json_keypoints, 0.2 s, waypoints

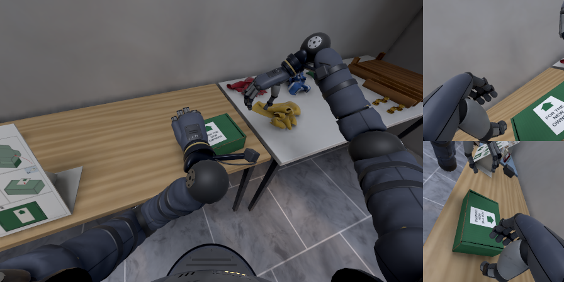R 589 -170 970, -1 11 -99, -7 99 11, 45, tips 15 17 124, 21 77 125, 4 77 126, -13 78 122, -27 80 110. L 453 53 987, 64 20 -74, -71 -21 -67, 46, tips 15 -17 124, 21 -77 125, 4 -77 125, -12 -78 121, -27 -80 110. Base. Head 0 49. Camera 128 0 1303, 66 0 -75, 0 -100 0
{"right": {"points": [589.9, -182.6, 1089.7, 591.4, -202.2, 966.9, 586.8, -137.4, 973.9], "thumb": [15.0, 16.9, 124.3], "index": [21.2, 77.1, 125.4], "middle": [3.9, 77.4, 125.7], "ring": [-12.8, 78.0, 121.5], "little": [-27.4, 79.8, 109.7]}, "left": {"points": [375.7, 29.6, 1075.8, 429.4, 46.4, 964.9, 475.9, 60.5, 1008.9], "thumb": [14.9, -16.6, 124.5], "index": [20.9, -77.1, 125.3], "middle": [3.8, -77.2, 125.1], "ring": [-12.4, -77.7, 121.4], "little": [-27.1, -80.0, 109.6]}, "base": [0.0, 0.0, 0.000], "head": [0.001, 0.849]}

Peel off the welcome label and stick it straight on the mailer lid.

{"right": {"points": [604.7, -226.4, 1100.3, 604.3, -242.9, 977.0, 606.5, -178.0, 985.7], "thumb": [15.1, 16.6, 124.3], "index": [21.2, 77.2, 125.3], "middle": [4.0, 77.5, 125.7], "ring": [-12.8, 78.1, 121.5], "little": [-27.4, 80.0, 109.6]}, "left": {"points": [375.7, 29.5, 1075.6, 429.4, 46.3, 964.6, 476.0, 60.4, 1008.7], "thumb": [15.0, -16.4, 124.5], "index": [20.9, -77.2, 125.3], "middle": [3.8, -77.3, 125.1], "ring": [-12.3, -77.8, 121.4], "little": [-27.0, -80.1, 109.5]}}
